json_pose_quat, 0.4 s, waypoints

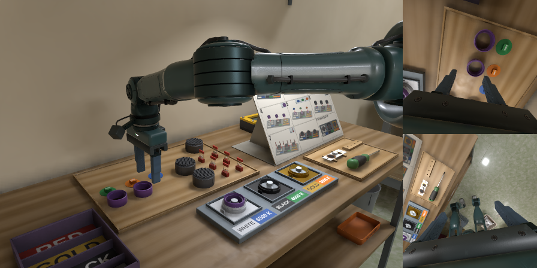R 399 -119 312, 0 0 -100, 0 -100 0, 110. L 185 706 70, 0 0 -100, 71 71 0, 60. Base. Camera -494 521 447, 93 7 -37, 8 -100 1
{"right": {"position": [0.399, -0.119, 0.312], "rotation": [0.000, -1.000, 0.000, 0.000], "gripper": 0.110}, "left": {"position": [0.185, 0.706, 0.070], "rotation": [0.001, 0.382, 0.924, 0.000], "gripper": 0.060}, "base": [0.000, 0.000, 0.000]}

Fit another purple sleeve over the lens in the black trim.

{"left": {"position": [0.188, 0.722, 0.053], "rotation": [-0.001, 0.382, 0.924, 0.004]}}
